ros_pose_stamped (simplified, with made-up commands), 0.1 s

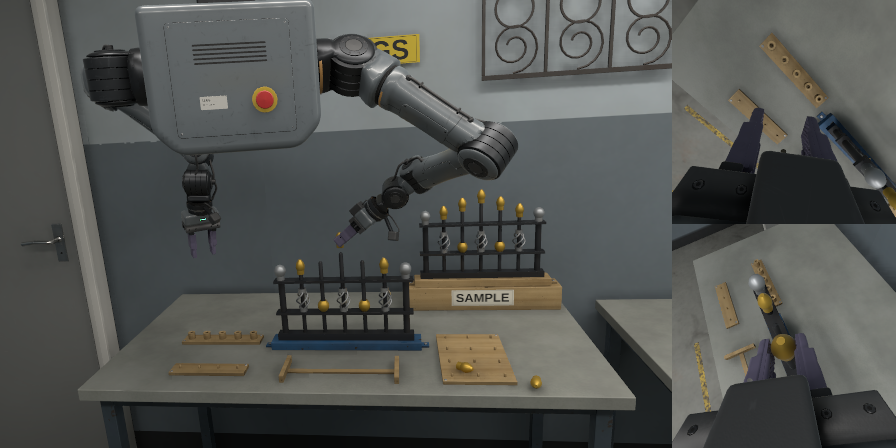R 275 -231 1088, 37 67 -65, 87 -49 0, 26. L 344 162 1074, 19 7 -98, 37 -93 0, 44. Base. Camera -1088 -66 1468, 97 -11 -24, -12 -99 -6
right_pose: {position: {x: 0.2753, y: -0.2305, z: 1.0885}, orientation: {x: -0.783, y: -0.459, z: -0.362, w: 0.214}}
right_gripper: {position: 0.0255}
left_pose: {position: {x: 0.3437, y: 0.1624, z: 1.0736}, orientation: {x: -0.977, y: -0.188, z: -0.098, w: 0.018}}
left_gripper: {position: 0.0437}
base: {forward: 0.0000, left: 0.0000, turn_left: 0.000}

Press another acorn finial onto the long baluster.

right_pose: {position: {x: 0.2747, y: -0.2306, z: 1.0872}, orientation: {x: -0.783, y: -0.459, z: -0.361, w: 0.214}}
right_gripper: {position: 0.0000}
left_pose: {position: {x: 0.3436, y: 0.1621, z: 1.0735}, orientation: {x: -0.977, y: -0.188, z: -0.098, w: 0.018}}
base: {forward: -0.0001, left: 0.0000, turn_left: 0.000}
